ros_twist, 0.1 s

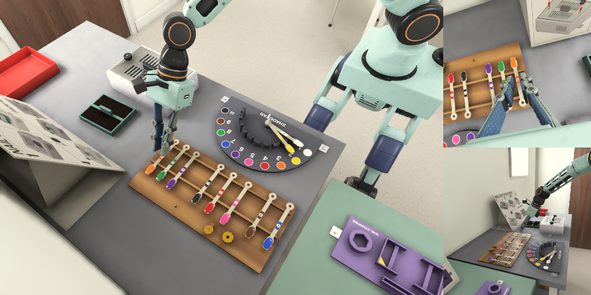R 607 -362 56, 48 3 -88, 4 -100 -1, 16. Base. Camera 860 30 667, -45 -35 -82, -59 81 -3

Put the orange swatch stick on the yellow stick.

twist: {linear: {x: 0.003, y: 0.004, z: -0.021}, angular: {x: -0.03, y: -0.03, z: -0.04}}
gripper: {position: 0.016}
cmd_vel: {linear: {x: 0.000, y: 0.000}, angular: {z: 0.00}}
